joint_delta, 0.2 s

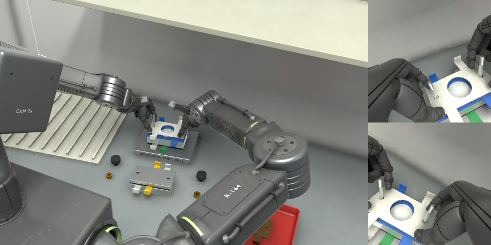R joints 99 31 -110 85 82 -35 59, 626 -46 880, -7 37 -93, 98 18 0, 21, tips 13 16 105, 13 63 106, 5 36 62, -8 34 56, -18 33 50. L joints 106 28 -119 96 60 -44 105, 611 43 880, 6 -38 -92, -98 -17 0, 21, tips 12 -16 105, 13 -63 105, 5 -36 62, -9 -34 56, -18 -33 50. Torso joints 617. Base. Camera -169 -349 1575, 74 27 -62, 38 -92 4

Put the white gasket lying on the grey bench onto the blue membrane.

R489497495498481508517499t500501500i499500500m500500500r500500500l499500499 L483497497495481504511501t499500500i500499500m500500500r500500500l500500500 B500500500
